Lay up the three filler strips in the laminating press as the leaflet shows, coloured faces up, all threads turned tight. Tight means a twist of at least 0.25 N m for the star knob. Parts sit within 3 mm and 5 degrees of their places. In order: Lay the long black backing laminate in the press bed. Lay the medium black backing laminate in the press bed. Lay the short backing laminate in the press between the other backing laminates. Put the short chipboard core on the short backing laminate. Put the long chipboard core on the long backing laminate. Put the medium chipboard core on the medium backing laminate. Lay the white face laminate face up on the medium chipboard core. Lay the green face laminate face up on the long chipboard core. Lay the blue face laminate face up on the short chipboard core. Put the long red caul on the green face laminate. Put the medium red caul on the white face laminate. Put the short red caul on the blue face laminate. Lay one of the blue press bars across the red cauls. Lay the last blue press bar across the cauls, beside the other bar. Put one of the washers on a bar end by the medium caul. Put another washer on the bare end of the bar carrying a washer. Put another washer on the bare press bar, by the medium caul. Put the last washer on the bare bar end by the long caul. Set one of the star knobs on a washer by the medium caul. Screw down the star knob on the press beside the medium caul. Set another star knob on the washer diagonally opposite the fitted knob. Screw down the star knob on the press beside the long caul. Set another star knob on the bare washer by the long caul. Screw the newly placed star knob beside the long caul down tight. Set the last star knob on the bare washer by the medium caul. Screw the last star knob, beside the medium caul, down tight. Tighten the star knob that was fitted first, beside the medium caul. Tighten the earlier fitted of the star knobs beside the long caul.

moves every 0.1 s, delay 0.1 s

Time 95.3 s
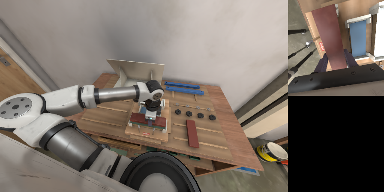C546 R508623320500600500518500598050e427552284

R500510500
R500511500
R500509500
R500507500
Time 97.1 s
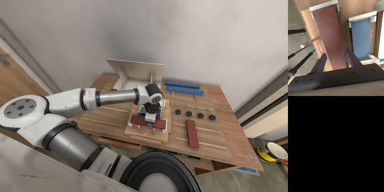C546 R508624320500600500520500598063e427553284

R510460499500523500500
R522464497500528500500
R535473495500529500500
R544487494500530500500
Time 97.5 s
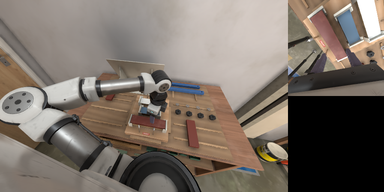C546 R518609319500600500555500584063e433549291

R548499493499530500500
R548507492499530500500
R548511492500529499500
R547514492500529499500
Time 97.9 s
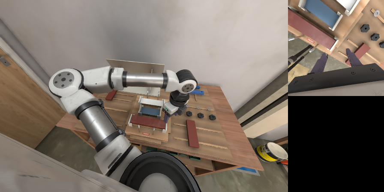C546 R539611316500600499586501551063e449549311

R546516492500529499500
R545518492500529499500
R544518493500529499500
R539518493500526500500
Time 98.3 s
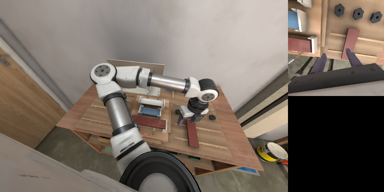C546 R559618313500600499600500509063e470554326

R533517494500522500500
R523513496500516499500
R514509498500510499500
R507505499501505499500
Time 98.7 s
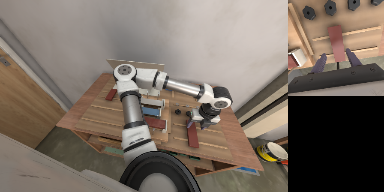C546 R570624311500600499599500483063e483558332

hold
R500500500500500500500
hold
R499501500
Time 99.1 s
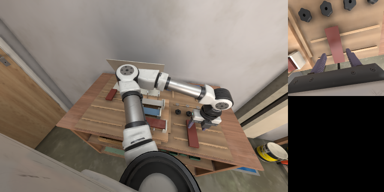C546 R570625311500600499598500482063e483559332

R500508500
R500516500
R500522500
R500525499
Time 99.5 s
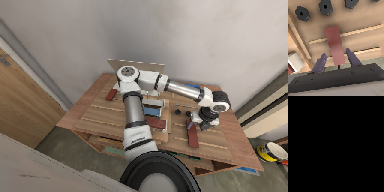C546 R570631311500600499598500482063e484561333

R500523499
R500519500
R500514500
R500510500
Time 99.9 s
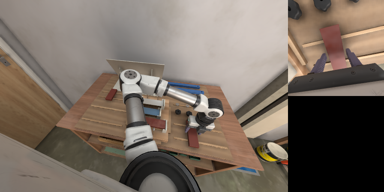C546 R570640311500600499598500482063e485566334

hold
hold
R500500501
hold
R500500500
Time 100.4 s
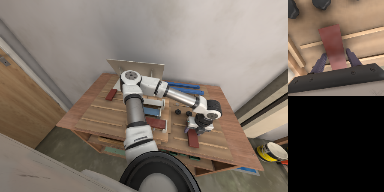C546 R570641311500600499598500482063e485566334

hold
R500500500501499500482
hold
R500500500501500499500
hold
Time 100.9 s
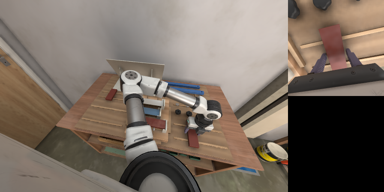C546 R570641311500600501598500482062e485566334

hold
hold
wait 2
R500490500499500501500
R499480501499499501500
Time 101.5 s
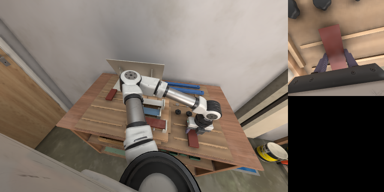C546 R570641311500600501598500482050e484565334

R496469504499493500500
R490463509500486500500
R478466520500478500500
R466474530500472500500
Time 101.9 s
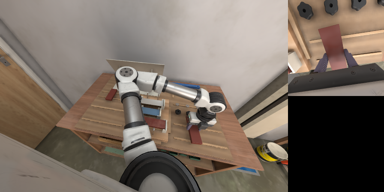C546 R567627314500600500600500497050e476558330

R460482536500469500500
R459487537500469501500
R459491537500469501500
R458493538500469500500
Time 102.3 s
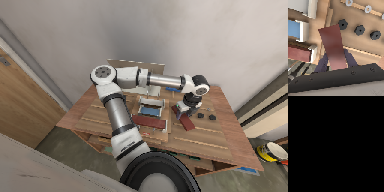C546 R549619329500600500591500542050e458554320

R457496538500469500500
R458498538500469501500
R458500538500469501500
R459502538501470500500
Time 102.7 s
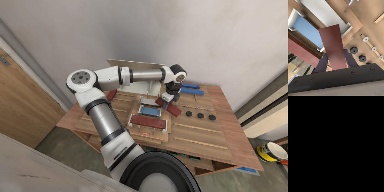C546 R530618346500600499561501579050e447553310

R462505534501472500500
R467507529500476501500
R477509521500482501500
R487509512501489500500
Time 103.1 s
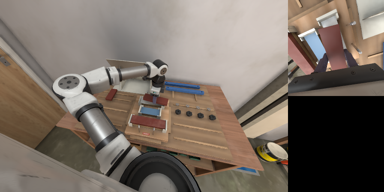C546 R514620359500600499525501597050e442554306

R495505505501495500500
R499501501
hold
hold
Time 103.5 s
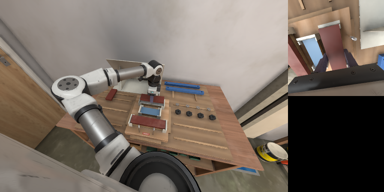C546 R512622361500600500518500598050e442555306

R500504499500500500500
R500508499
R500511499
R500512499
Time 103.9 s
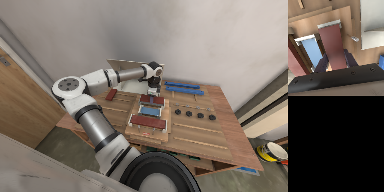C546 R512625361500600500518500598050e442556306

R500510500
R500507500
hold
R500501500
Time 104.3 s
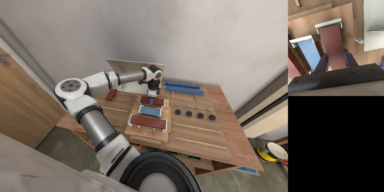C546 R512629361500600500518500598050e441558307

hold
hold
R500500500500500500513
hold
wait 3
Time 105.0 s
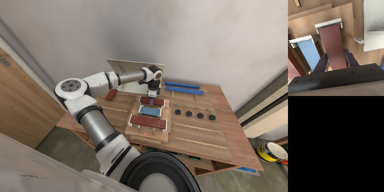C546 R512629361500600500518500598063e442558307

hold
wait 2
R500489500
R496479500500497499500
R477479500500487499500
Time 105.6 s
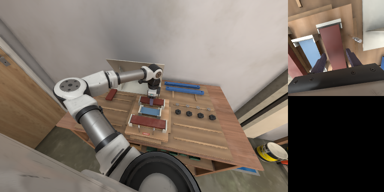C546 R511624361500600500516500599063e441556306

R457484500500477500500
R446490502500472500500
R443494505500471500500
R443497509499471500500
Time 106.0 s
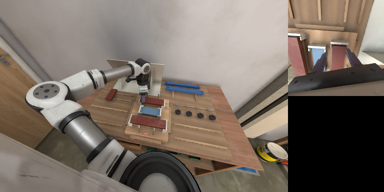C546 R490619362501600500478500597063e432552293

R443498512499471500500
R444499515500471500500
R444500518500471501500
R445501521500471501500
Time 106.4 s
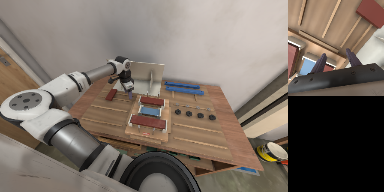C546 R465619367501600500438501578063e428552286

R447502523500471500500
R449504525500470500500
R451506527500471501500
R457508527500474501500
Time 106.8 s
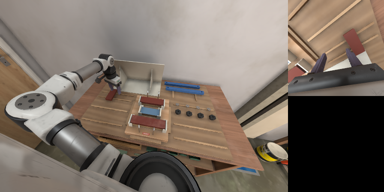C546 R442620378501600500410501543063e429555289

R465510524500478501500
R477511517501484501500
R488511510501490501500
R496506505
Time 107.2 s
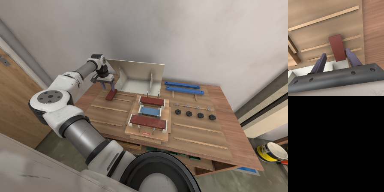C546 R430625385501600500402501519063e432559295

R499502502500499500500
hold
hold
hold
hold
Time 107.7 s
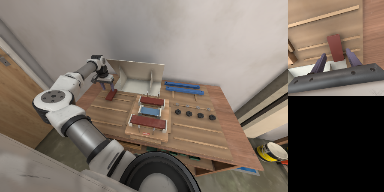C546 R430625385501600500402501518063e432560296

R501508500
R501517501500500501500
R501523501
R501524501
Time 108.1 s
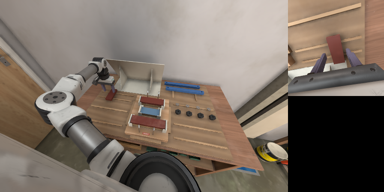C546 R430631386500600500402500518063e432562296

R500523500
R500520500501501500500
R500514500
R500509500500500500500
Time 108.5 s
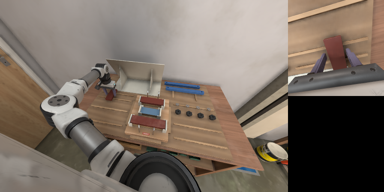C546 R430640385500600500402500519063e431567297

R500505500
hold
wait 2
R499499500500500500482
hold
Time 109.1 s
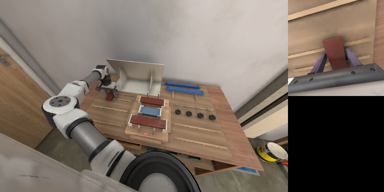C546 R430641386500600500402500519063e431567297

R500500500
hold
hold
hold
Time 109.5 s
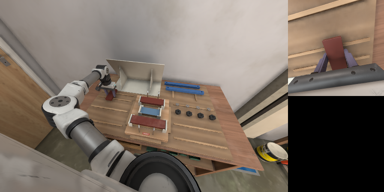C546 R430641386500600500402500519050e431567297

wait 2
R500491500
R502481499500501500500
R510471494500508500500
R521467487500515500500
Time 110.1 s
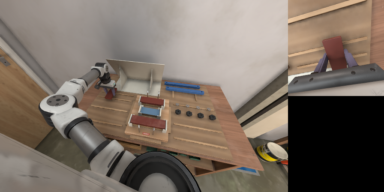C546 R432634384500600500403500523050e431563295

R534470478500523500500
R546477472499528500500
R552483468499531500500
R553486467499531499500
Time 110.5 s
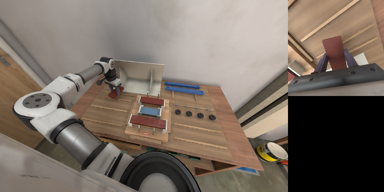C546 R451623374499600500419499559050e429554287

R553488467499531499500
R554491467499531499500
R554493467499531499500
R554495467499531499500
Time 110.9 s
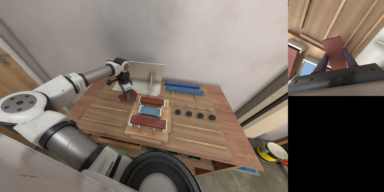C546 R474619360500600500455500589050e428550284

R555498467500531500500
R554500467500531500500
R549504470499529499500
R542507474499525499500
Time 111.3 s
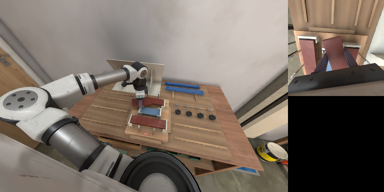C546 R497619346499600500499500600050e430550288

R529510483499518499500
R517511490500511499500
R508507496500505499500
R502502499
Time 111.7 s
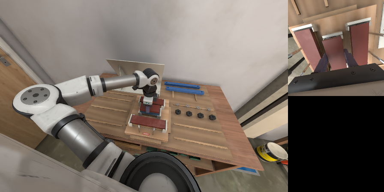C546 R506623341500600500518500598050e432552292

hold
R500500500500500500500
R500501500
R500504500
R500507500500501501500
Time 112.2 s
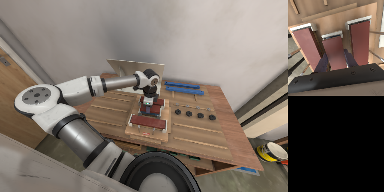C546 R506623341500600500518500598050e432552292

R500510500
R500511500
R500509500
R500506500
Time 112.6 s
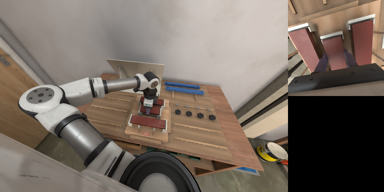C546 R506628341499600500519500598050e432554293

R500503500
R500501500
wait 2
R500500500500500500513
hold
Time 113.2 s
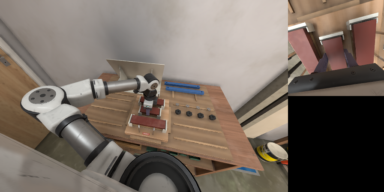C546 R506629341500600500519500598050e432555293

hold
hold
hold
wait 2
R500493500500500499500
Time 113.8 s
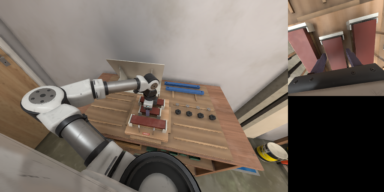C546 R506629341500600500519500598063e432555293

R500485500
R500478500
R500476500
R500480500
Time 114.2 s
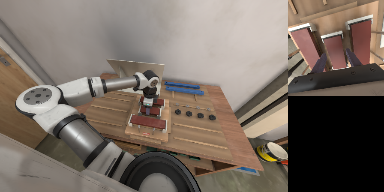C546 R506622341500600500519500598063e432551291

R500486500
R500493500
hold
R500500500
